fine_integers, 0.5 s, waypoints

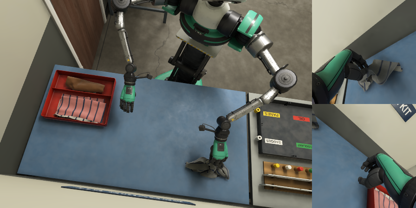R 603 -102 962, 31 16 -94, 82 45 35, 25, tips 15 27 124, 21 67 126, 4 67 125, -13 67 122, -28 69 109. L 599 412 969, 22 12 -97, -83 -50 -25, 0, tips 17 -45 122, 22 -57 125, 4 -58 124, -13 -53 122, -28 -55 109. Base. Camera 906 173 2083, -33 -14 -93, -55 83 7
60304,-10215,96241,14934,25054,4489,2540,1478,2666,12439,2117,6742,12557,361,6671,12531,-1288,6725,12201,-2804,6946,10926,59940,41191,96930,-25396,14344,-1977,0,1726,-4485,12157,2169,-5670,12450,401,-5754,12443,-1258,-5341,12181,-2799,-5541,10948,0,0,0

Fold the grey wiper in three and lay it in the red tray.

58907,-15785,96172,16057,24302,4365,2527,1500,2724,12444,2115,6748,12555,363,6677,12528,-1286,6731,12198,-2796,6887,10929,63349,35344,96976,-24656,15583,-2091,0,1896,-6647,11047,2025,-4295,11909,439,-5049,12130,-1259,-5411,12179,-2785,-5621,10949,100,106,895
